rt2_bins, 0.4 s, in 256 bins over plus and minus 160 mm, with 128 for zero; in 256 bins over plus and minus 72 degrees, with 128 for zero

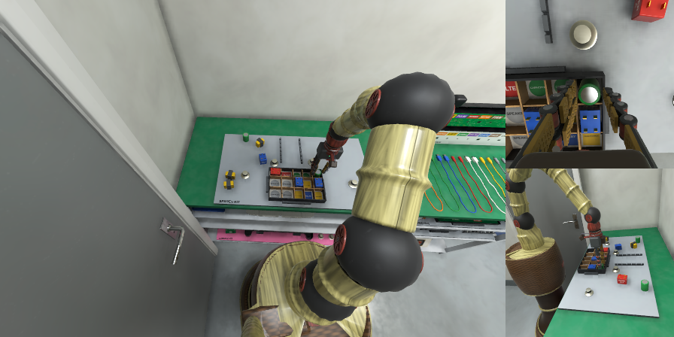R 502 -222 928, 1 1 -100, -21 -98 -1, 40. Base. Camera 47 177 1736, 53 -9 -84, -16 -99 0

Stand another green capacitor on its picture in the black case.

0 163 97 151 128 128 128 155 128 128 128
